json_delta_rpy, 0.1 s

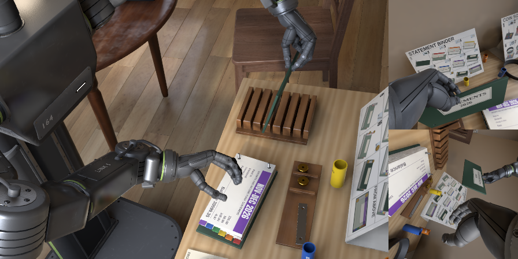R 519 -9 184, 86 -14 -48, 23 96 13, 30, tips 13 16 105, 17 59 105, 3 59 105, -10 59 102, -23 61 92. L 547 276 285, -11 -43 -90, -95 -21 22, 0, tips 12 -33 103, 21 -43 105, 5 -45 105, -8 -36 47, -18 -35 43. Base. Camera 778 -466 915, -39 57 -72, 88 46 -12

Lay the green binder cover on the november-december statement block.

{"right": {"position": {"x": -1.5, "y": -2.5, "z": 2.8}, "rotation": {"roll": -3.8, "pitch": -4.4, "yaw": 2.7}, "grip": 0.30, "thumb": {"thumb_x": 0.0, "thumb_y": 3.7, "thumb_z": -0.5}}, "left": {"position": {"x": -1.0, "y": -11.2, "z": 0.2}, "rotation": {"roll": -0.5, "pitch": 1.3, "yaw": 0.4}}}
